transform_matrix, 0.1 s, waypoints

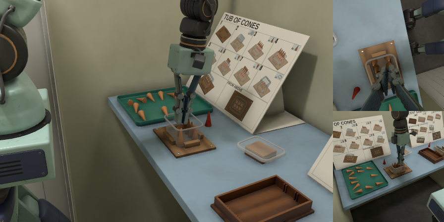R 420 108 79, -14 -2 -99, -98 -10 14, 4. Camera 128 -667 476, 28 86 -42, 95 -31 0
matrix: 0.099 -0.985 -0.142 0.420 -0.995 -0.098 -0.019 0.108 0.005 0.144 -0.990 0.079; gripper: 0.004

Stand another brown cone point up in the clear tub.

matrix: 0.100 -0.985 -0.141 0.419 -0.995 -0.098 -0.023 0.108 0.009 0.143 -0.990 0.071; gripper: 0.002
